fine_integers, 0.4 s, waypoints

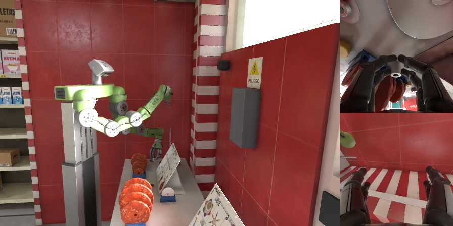R 403 479 683, -12 96 -26, -3 26 96, 126, tips 18 -74 147, 18 74 147, -18 74 147, -18 -74 147. L 253 568 83, -6 -37 -93, 95 -31 6, 1, tips 18 10 144, 18 -7 142, -18 -18 146, -18 18 146. Base. Camera 887 -1294 864, -25 95 -17, 97 26 1
40287,47929,68347,1520,-24306,-18572,12610,1842,-7389,14665,1842,7370,14671,-1842,7370,14671,-1842,-7373,14670,25329,56752,8346,23164,16503,-3853,57,1842,1005,14370,1842,-653,14211,-1842,-1818,14603,-1842,1760,14590,0,0,0

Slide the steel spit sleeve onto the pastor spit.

40286,47915,68343,1516,-24308,-18577,12610,1842,-7381,14668,1842,7362,14675,-1842,7362,14675,-1842,-7362,14675,25777,56961,13234,25685,13039,-2800,0,1842,1032,14304,1842,-627,14195,-1842,-645,14195,-1842,612,14189,-23,2,0
